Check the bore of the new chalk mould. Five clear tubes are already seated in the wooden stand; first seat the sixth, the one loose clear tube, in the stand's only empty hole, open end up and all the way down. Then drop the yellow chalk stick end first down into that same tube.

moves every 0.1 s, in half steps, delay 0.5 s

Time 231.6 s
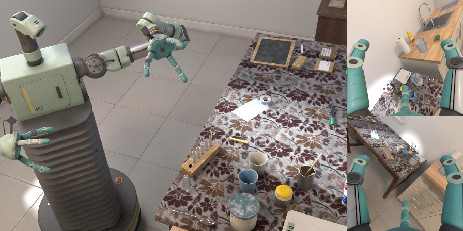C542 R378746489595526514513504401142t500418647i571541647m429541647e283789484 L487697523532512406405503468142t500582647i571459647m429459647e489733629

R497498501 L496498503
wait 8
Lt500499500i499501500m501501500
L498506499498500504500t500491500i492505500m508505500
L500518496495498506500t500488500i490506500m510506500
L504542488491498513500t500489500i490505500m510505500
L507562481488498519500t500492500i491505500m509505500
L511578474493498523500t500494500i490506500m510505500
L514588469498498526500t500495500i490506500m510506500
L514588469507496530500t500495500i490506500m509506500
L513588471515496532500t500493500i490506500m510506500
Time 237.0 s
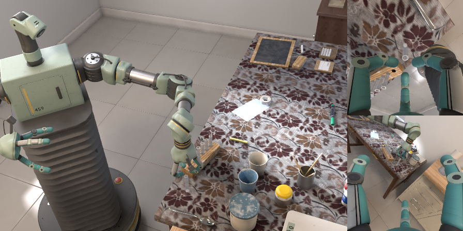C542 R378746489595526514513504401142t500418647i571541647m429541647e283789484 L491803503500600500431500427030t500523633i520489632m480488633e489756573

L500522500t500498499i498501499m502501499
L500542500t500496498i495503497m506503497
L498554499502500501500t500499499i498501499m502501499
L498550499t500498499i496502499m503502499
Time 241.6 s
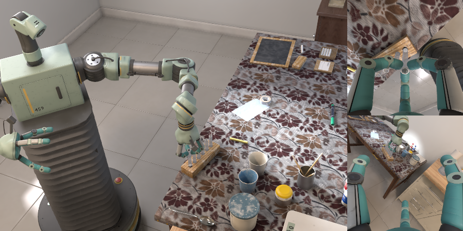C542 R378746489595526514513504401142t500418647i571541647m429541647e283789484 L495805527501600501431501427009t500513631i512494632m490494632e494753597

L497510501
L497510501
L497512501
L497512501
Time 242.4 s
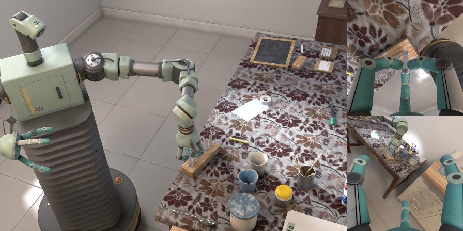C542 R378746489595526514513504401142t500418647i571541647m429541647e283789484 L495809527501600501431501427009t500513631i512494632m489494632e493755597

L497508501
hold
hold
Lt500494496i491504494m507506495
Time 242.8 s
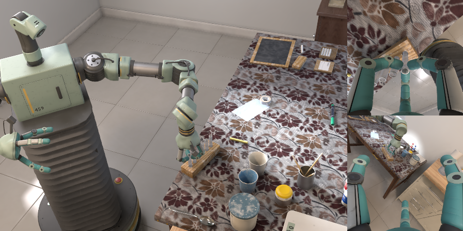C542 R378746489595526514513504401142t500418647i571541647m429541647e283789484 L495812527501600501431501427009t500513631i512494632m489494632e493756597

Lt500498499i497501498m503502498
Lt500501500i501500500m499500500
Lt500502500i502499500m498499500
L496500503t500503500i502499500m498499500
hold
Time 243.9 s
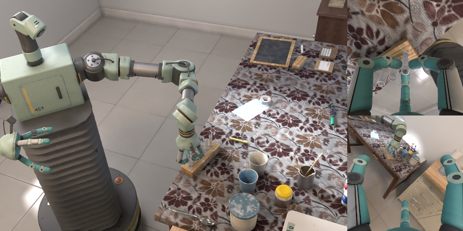C542 R378746489595526514513504401142t500418647i571541647m429541647e283789484 L495814527501600501431501427015t500516631i514493632m487493632e493757598

L499482502t500502500i502499500m498499500
L501466503499500497500t500504500i504497500m496498500
L513442514498502495500t500505500i505497500m495497500
L528426528497504489500
L555428551493506483500m498499500
L575444568490508477500
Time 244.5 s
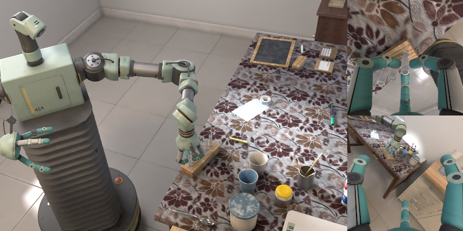C542 R378746489595526514513504401142t500418647i571541647m429541647e283789484 L495814527501600501431501427018t500517632i515492632m485491633e493757598

L590466583490508472500
L597480586491508470500
L597494586491508469500
L600502585491508469500
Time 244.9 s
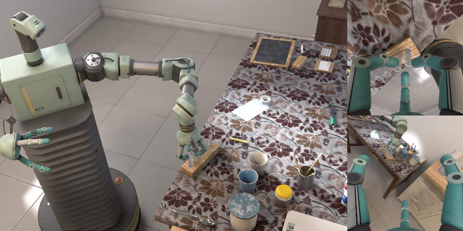C542 R378746489595526514513504401142t500418647i571541647m429541647e283789484 L498806529504600500431502428028t500522632i519489633m481489633e494753600

L598510584490508468500
L598520584489508469500
L595534583489508469500
L590550578489508469500
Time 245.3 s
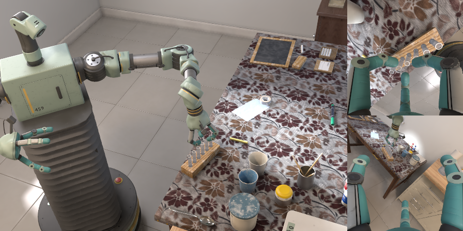C542 R378746489595526514514504401142t500418647i571541647m429541647e283789484 L512799541518598493428508431030t500523632i520489633m480489633e493747615

L576570566489508469500
L559584551491510470500
L535588532493510478500
L516580517497510485500
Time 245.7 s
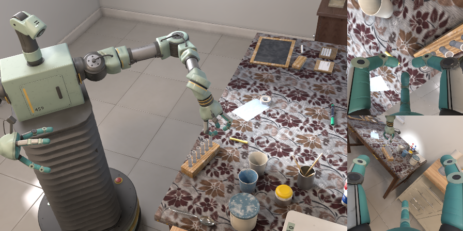C542 R378746489595526514514504401142t500418647i571541647m429541647e283789484 L530801554535593487428517433030t500523632i520489633m480489633e489739630

L503560506
L498540504
L497520501
hold
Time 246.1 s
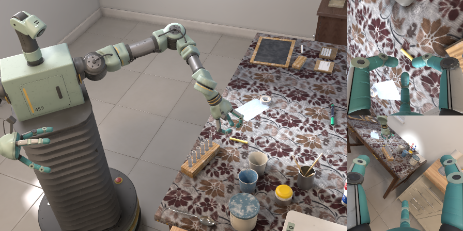C542 R378746489595526514513504401142t500418647i571541647m429541647e283789484 L545812566549585479428526435030t500523632i520489633m480489633e486736636

hold
hold
Lt500499500
L497502501t500497499i497502498m503502498
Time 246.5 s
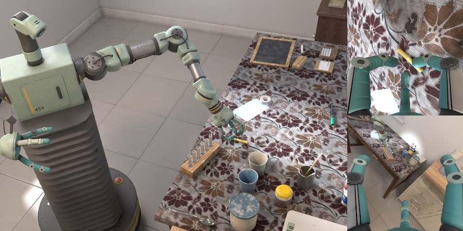C542 R378746489595526514513504401142t500418647i571541647m429541647e283789484 L548824568553581476427529438030t500523632i520489633m480489633e487738634

L497506501t500498500i498501500m502501500
L499510502498502499500t500498500i497501499m503502499
L499510502t500496498i495503497m505503497
L499510502t500501501i500500501m500500501
L497510501
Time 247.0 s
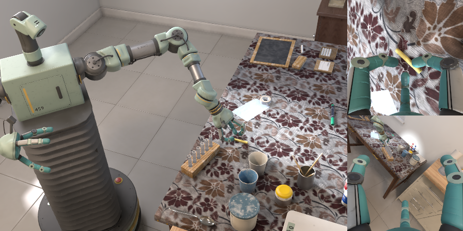C542 R378746489595526514513504401142t500418647i571541647m429541647e283789484 L548825568554581476427529438029t500522632i520489633m480489633e487739634

L497510501
L497510501
L497508501
L497508501
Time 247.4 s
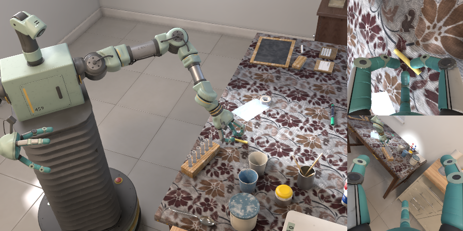C542 R378746489595526514513504401142t500418647i571541647m429541647e283789484 L548827568554581475427529438020t500518631i516491630m484491630e488739633

L497506501
L497506501
L497496501
hold
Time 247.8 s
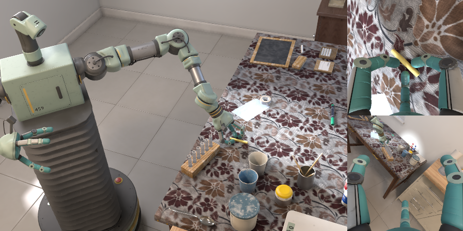C542 R378746489595526514513504401142t500418647i571541647m429541647e283789484 L548829567554581475427529438025t500521633i518490633m482490633e488740633

Lm499500500
hold
hold
hold
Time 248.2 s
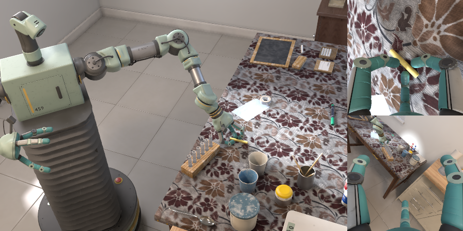C542 R378746489595526514513504401142t500418647i571541647m429541647e283789484 L548830567554580475427529438025t500521632i518490633m483490633e488741632

L499498502503500499500t500495500i495502500m505503500
L499500502503498499500
Lt500495500i495503500
L499502502t500496500i495503500m505503500
Lt500496500i495503500m505503500
Lt500496500i495503500m505503500
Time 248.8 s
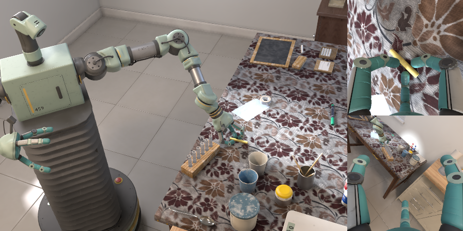C542 R378746489595526514513504401142t500418647i571541647m429541647e283789484 L548830567553581475427529438026t500521633i518490633m482490633e488741632

Lt500501499i495503499m500500499
Lt500501499i495503499
L497500501t500497498i497502498m504503497
Lt500495498i496502497m507504496
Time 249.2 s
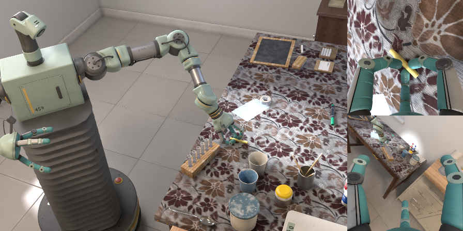C542 R378746489595526514513504401142t500418647i571541647m429541647e283789484 L548831567554581476427530438013t500515633i512493633m487493633e488741632

hold
Lt500494497m507506495
L497496501i497502498
L497490501t500494496m507508494
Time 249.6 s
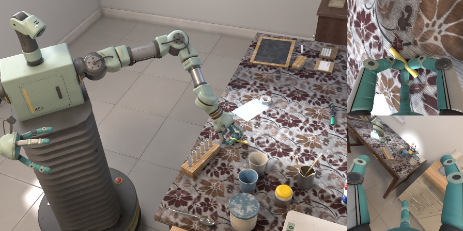C542 R378746489595526514513504401142t500418647i571541647m429541647e283789484 L548831568554581476428530438009t500515633i508495633m489493633e488741632

L499478502497498501500
L500462500495494502500i500500501m506508495
L496448500488488505500
L493440496480482512500m505509494
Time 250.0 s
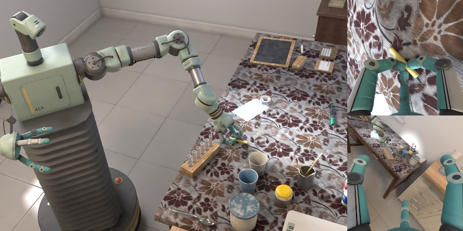C542 R378746489595526514513504401142t500418647i571541647m429541647e283789484 L548831568554581476428530438006t500514633i506496631m490492633e488741632

L489438494473476518500
L487440491469474520500
L482442486468474522500i500499502
L475446483469474525500
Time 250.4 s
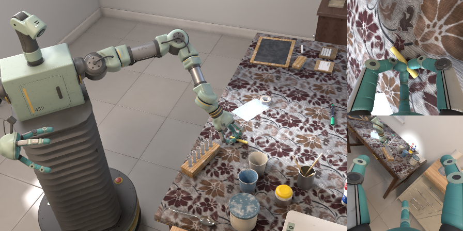C542 R378746489595526514513504401142t500418647i571541647m429541647e283789484 L548828568554581476428529437005t500514633i505497630m491492633e488740633

L471448478469474525500
L467454476471474526500
L465458475470472527500
L463462472472472528500
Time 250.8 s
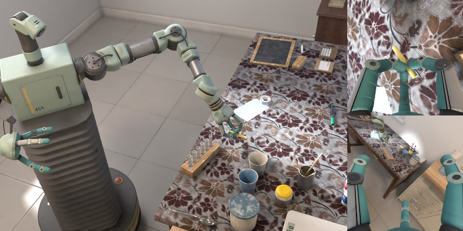C542 R378746489595526514513504401142t500418647i571541647m429541647e283789484 L547819567550582472435514426005t500514633i506497631m491492633e486736637

L461464471472472528500
L459466470472474528500
L457468469474474529500
L457470469475474530500
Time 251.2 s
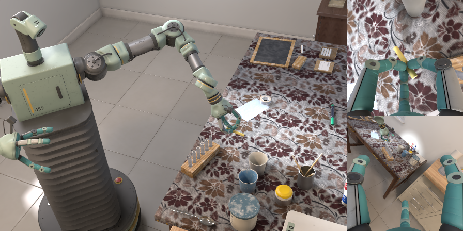C542 R378746489595526514513504401142t500418647i571541647m429541647e283789484 L542811563543583464447491416005t500514633i506497631m491492633e484733640

L457472466475474530500
L457474466476474533500
L457474466476474533500e501514503
L456474468478474534500
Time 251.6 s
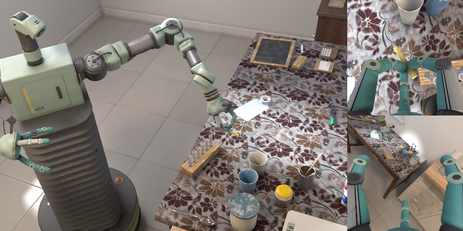C542 R378746489595526514513504401142t500418647i571541647m429541647e283789484 L536805558535583457464470412005t500514633i506497631m491492633e483732642

L456476468480474535500
L454478467482474536500
L454478467482474536500
L454476467483474536500
